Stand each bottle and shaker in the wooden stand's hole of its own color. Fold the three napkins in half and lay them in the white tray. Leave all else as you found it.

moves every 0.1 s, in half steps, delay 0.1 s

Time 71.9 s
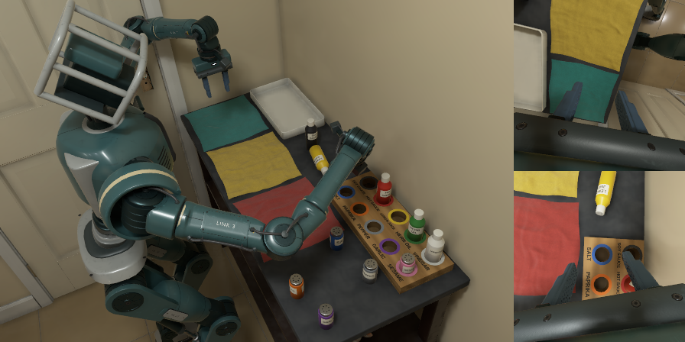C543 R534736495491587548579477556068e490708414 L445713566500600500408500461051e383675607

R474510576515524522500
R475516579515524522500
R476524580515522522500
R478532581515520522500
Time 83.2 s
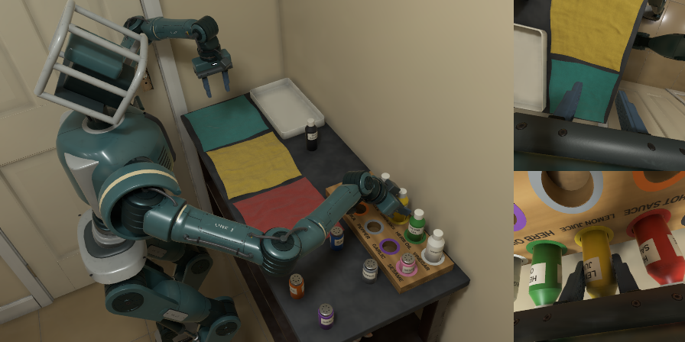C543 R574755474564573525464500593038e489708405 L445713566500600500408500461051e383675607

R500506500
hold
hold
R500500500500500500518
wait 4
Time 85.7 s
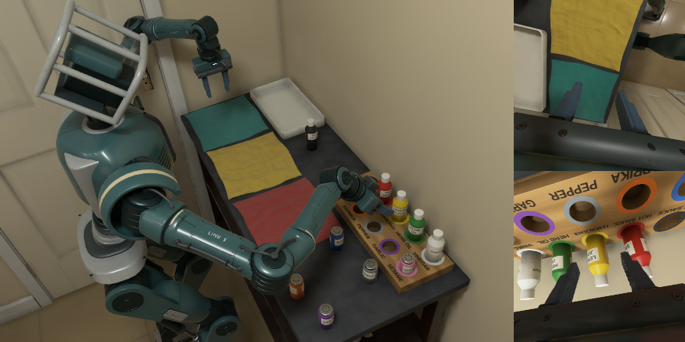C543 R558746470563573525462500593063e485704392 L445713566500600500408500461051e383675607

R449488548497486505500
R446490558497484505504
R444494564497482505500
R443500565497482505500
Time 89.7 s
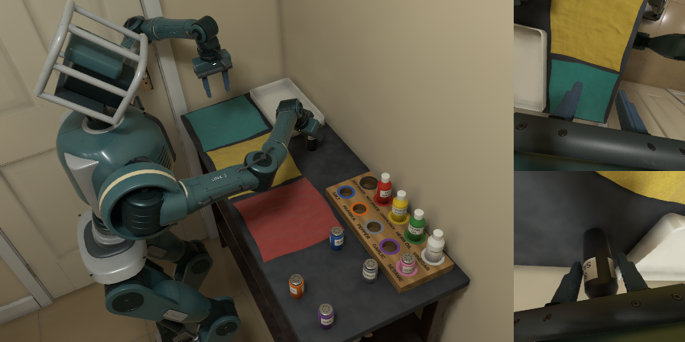C543 R518760563532585542420500560048e478708469 L445713566500600500408500461051e383675607

R500500500500500500495
hold
R500500500500500500495
hold
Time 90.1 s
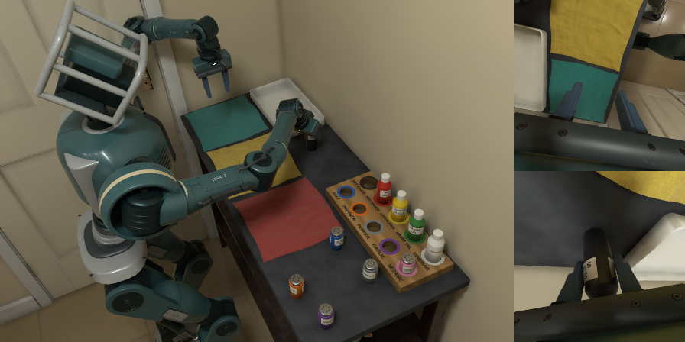C543 R518760563532585542420500560039e478708469 L445713566500600500408500461051e383675607

R500500500500500500495
hold
R500500500500500500495
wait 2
R500492500500500500505
R501482498
R503470495500502500500
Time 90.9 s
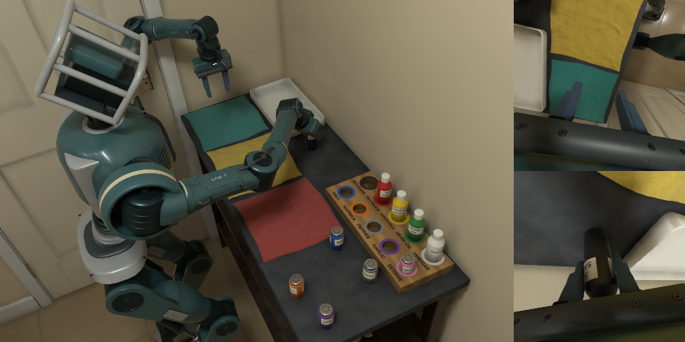C543 R518759563532585542420500560038e478708468 L445713566500600500408500461051e383675607

R504464493
R506466487500502500500
R510470481500504500500
R517472470500508500500
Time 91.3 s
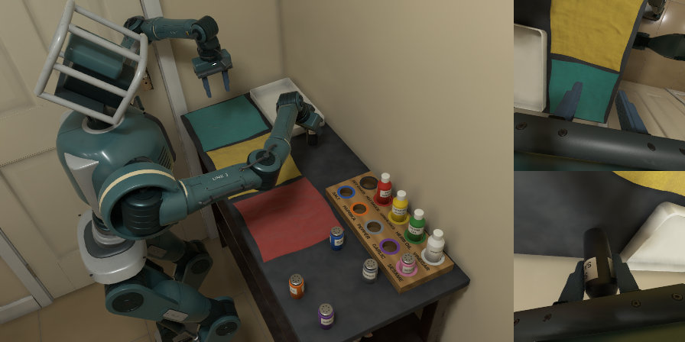C543 R519752561532585542421500561038e480705466 L445713566500600500408500461051e383675607

R524474460500510500500
R531476449500514500500
R537478440500516500500
R541482434500518500500
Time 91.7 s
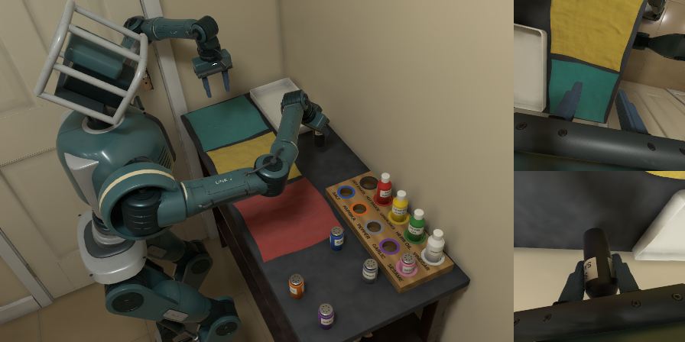C543 R525746551536585539427500568038e485702458 L445713566500600500408500461051e383675607

R544488429500518500500e521502447
R545494427500520500500e516506446
R545498427500522500500
R546498430500522500500
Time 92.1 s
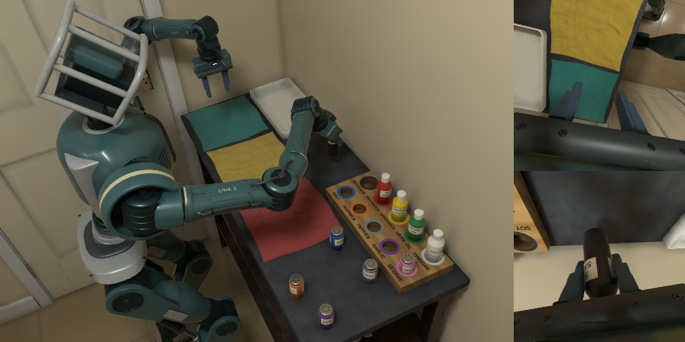C543 R535744535542585533438500579038e490702446 L445713566500600500408500461051e383675607

R547498433500520500500
R545498439498518499500
R542498444498516499500
R538500453500514500500
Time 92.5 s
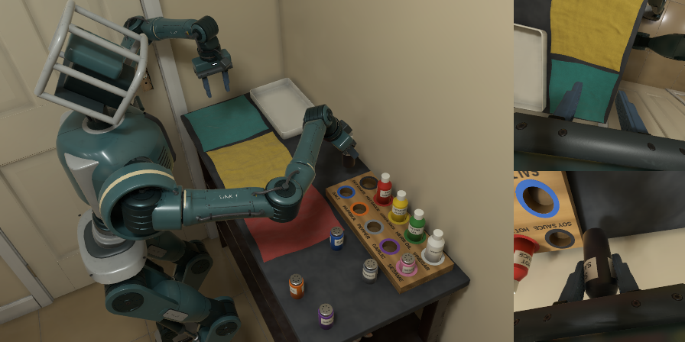C543 R545744520546585526450500587038e492701437 L445713566500600500408500461051e383675607

R538502460500510500500
R535504468500506500500
R533504476500504500500
R526508481
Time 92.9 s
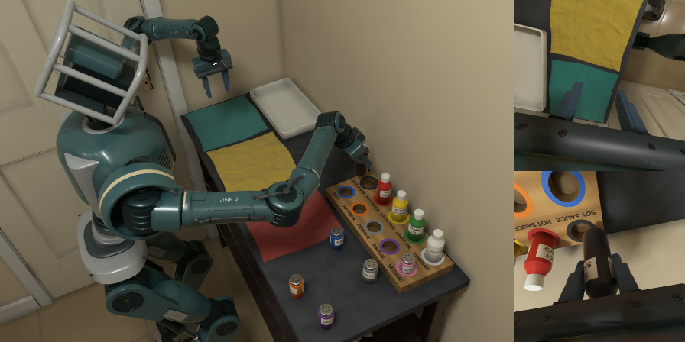C543 R553744512548585523457500590038e493701433 L445713566500600500408500461051e383675607

R520512484500502500500
R513516487
R510518492
R506516494
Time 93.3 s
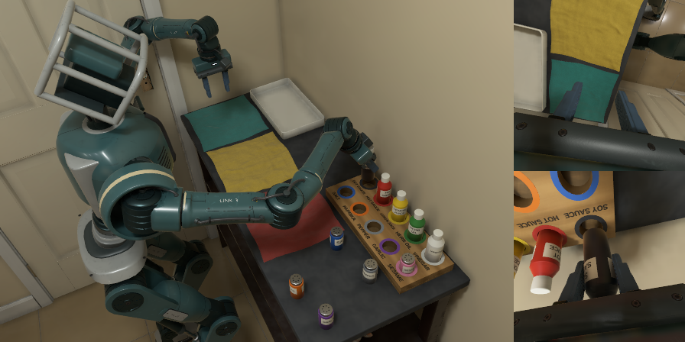C543 R557747509548585523458500591038e492702432 L445713566500600500408500461051e383675607

R501512498
R500506500
R500502500
hold
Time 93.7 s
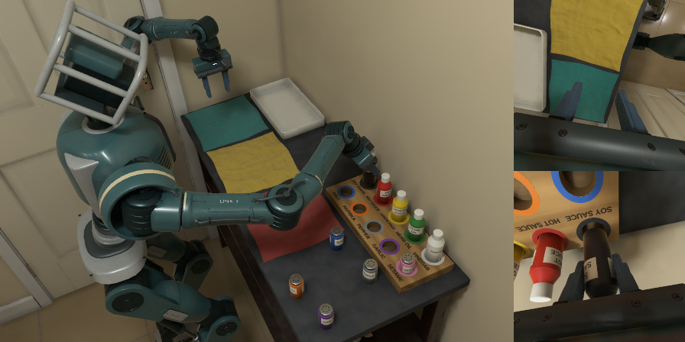C543 R558750509548585523458500591038e492703432 L445713566500600500408500461051e383675607

hold
R500502500
R503506499
R501508498
R500510500
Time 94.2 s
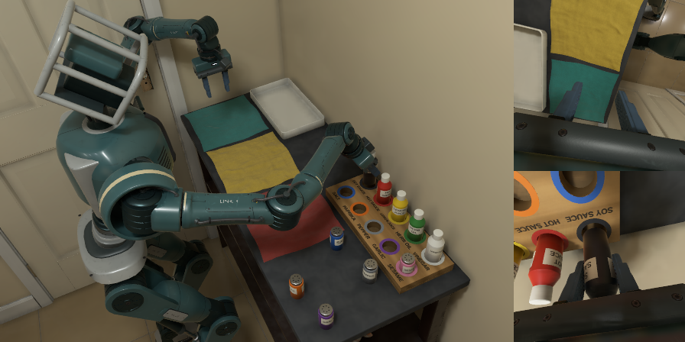C543 R558751509548585523458500591038e492703432 L445713566500600500408500461051e383675607

R500512500
R500514500
R500514500
R500516500
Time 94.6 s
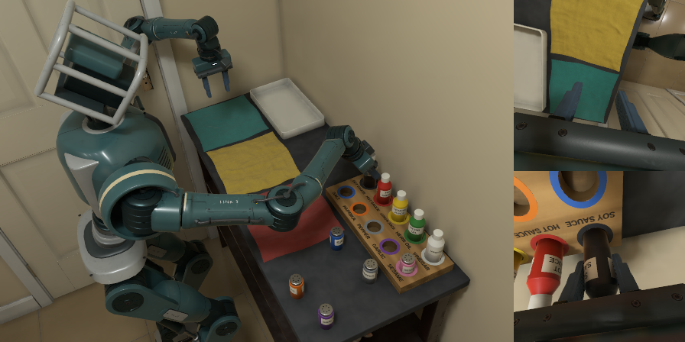C543 R558753508548585523458500591038e492705433 L445713566500600500408500461051e383675607

R498516499
R497516501
R500512500
R500510500
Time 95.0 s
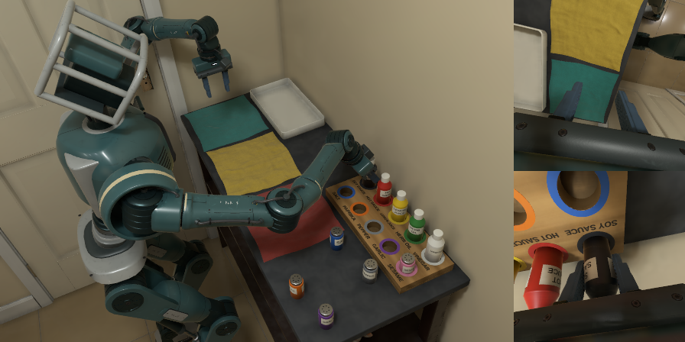C543 R558758508548585523458500591038e491706433 L445713566500600500408500461051e383675607

hold
hold
R500502500500500500518
hold
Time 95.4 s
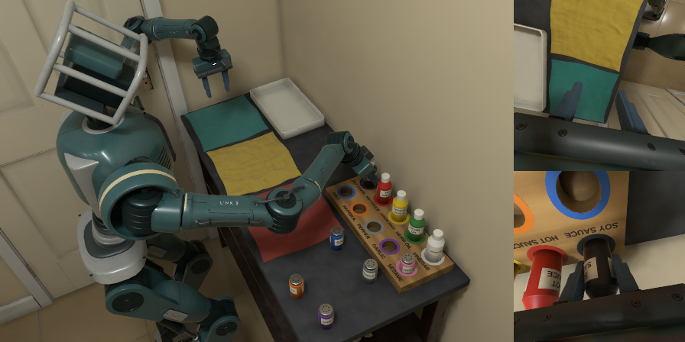C543 R558758508548585523458500591039e491707433 L445713566500600500408500461051e383675607

hold
hold
hold
hold
R496492499
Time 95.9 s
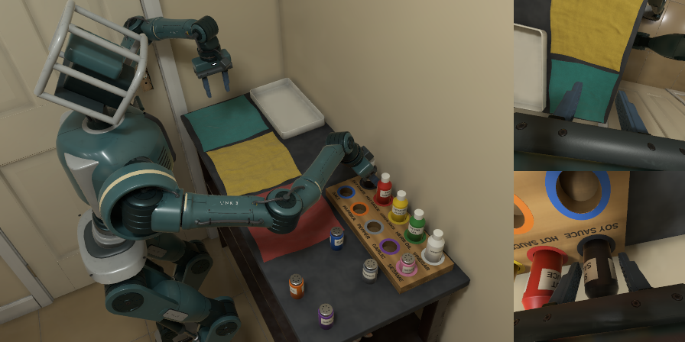C543 R558759508548585523458500591056e491707433 L445713566500600500408500461051e383675607

R489482495
R484474492
R479468491
R472464491e501496472
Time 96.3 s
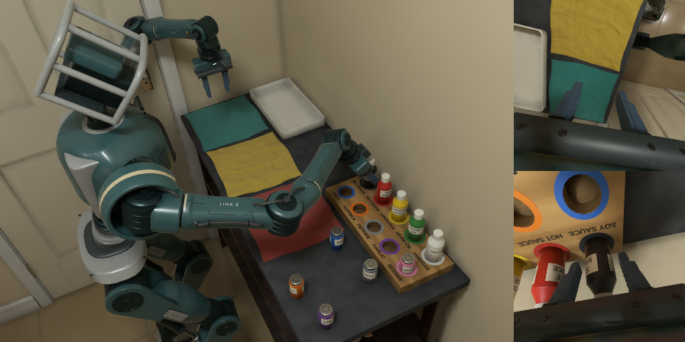C543 R555754507548585523458500591056e492706430 L445713566500600500408500461051e383675607

R470462487e503492471
R468470486e503488473
R471474486500500500505e501490472
R475476476e501494469
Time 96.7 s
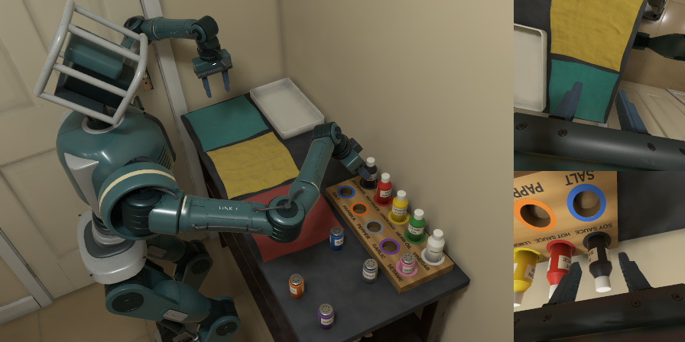C543 R548747505548585523458500591056e492703424 L445713566500600500408500461051e383675607

R477476466499502502513
R476476453
R477478444499502502508
R479480434499504502500
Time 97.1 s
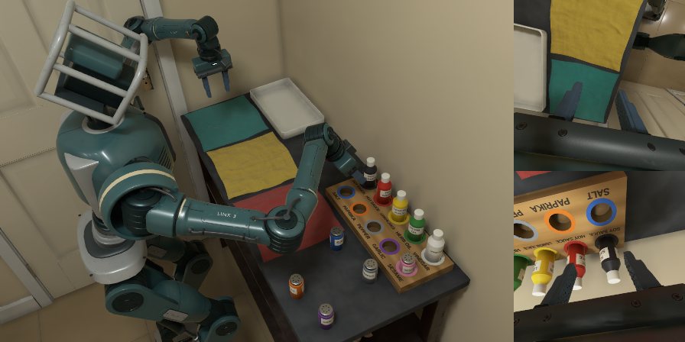C543 R543742496548585522459500591075e492702415 L445713566500600500408500461051e383675607

R479484429499504502500
R476490431501504503500
R473496435
R473502435499502502500
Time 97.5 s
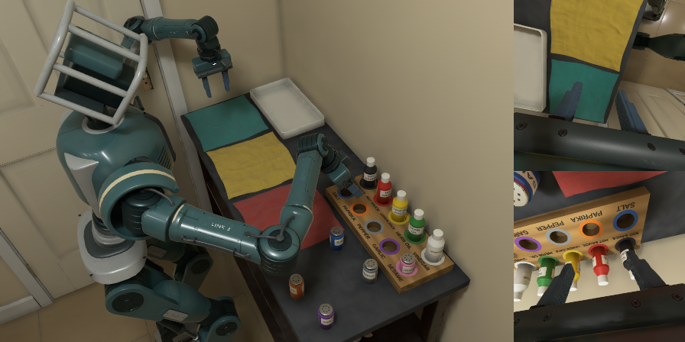C543 R537739480548586520461500592078e489700400 L445713566500600500408500461051e383675607

R472508436499502502503
R473512442499504502500
R476512449
R479514455499502502500
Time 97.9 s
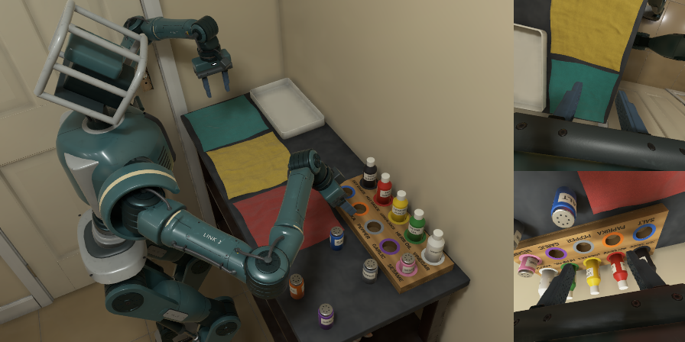C543 R531741467547586519463500593078e483699387 L445713566500600500408500461051e383675607

R483516460499502502503
R486518470499500502503
R489520476499500502496
R492528480
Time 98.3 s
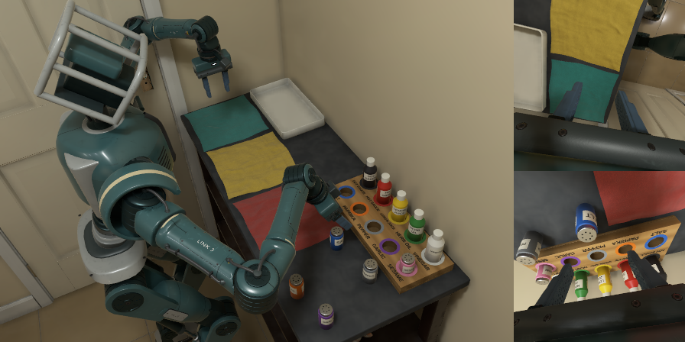C543 R528744459547587518464500593081e478699379 L445713566500600500408500461051e383675607

R493536486500500500494
R495544490
R497548493500500500495
R499544497
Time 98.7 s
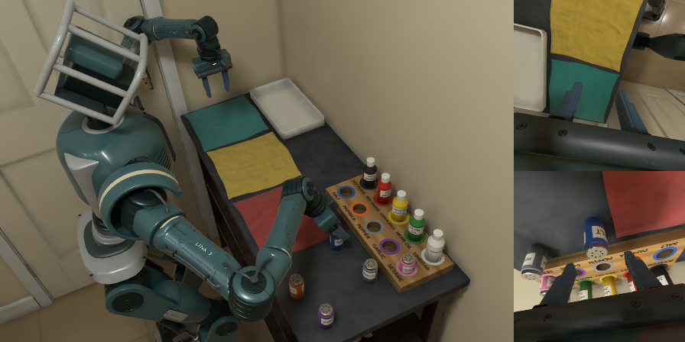C543 R526753456546587518464500593068e475701376 L445713566500600500408500461051e383675607

R500540500500500500495
R499534502
R498526499
R501518498
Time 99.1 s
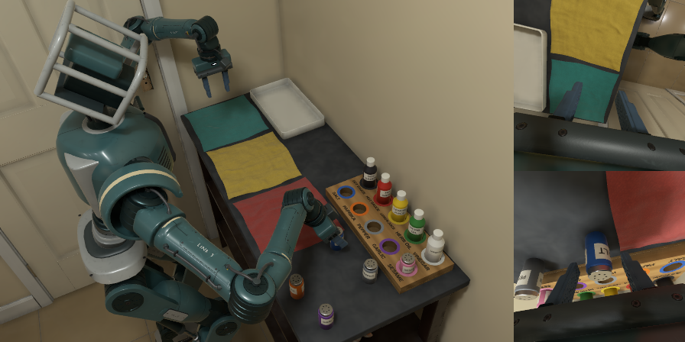C543 R526761456546587518464500593062e475704376 L445713566500600500408500461051e383675607

R500514500
hold
R500502500500500500497
hold
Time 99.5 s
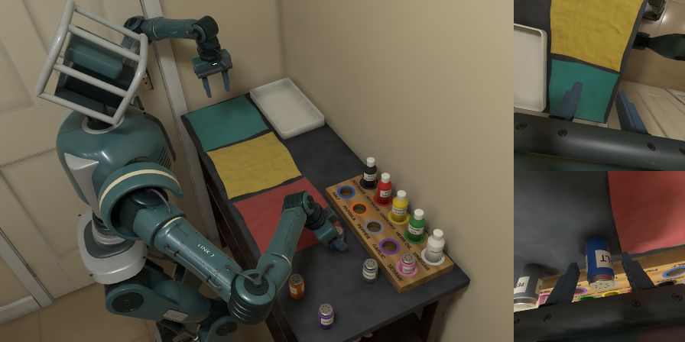C543 R526763456546587518464500593062e475705377 L445713566500600500408500461051e383675607

hold
hold
hold
R500500500500500500495
hold
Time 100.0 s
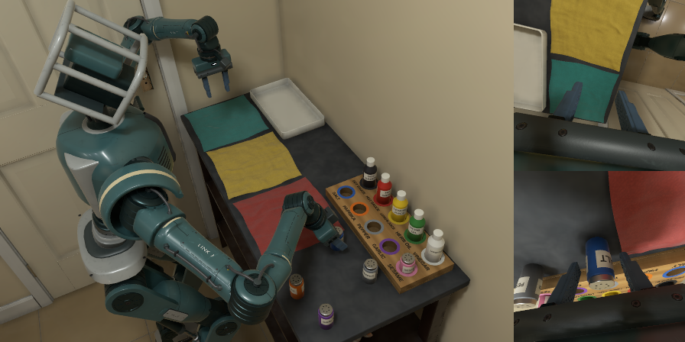C543 R526764456546587518464500593055e475705377 L445713566500600500408500461051e383675607

R500500500500500500495
hold
R500500500500500500495
hold
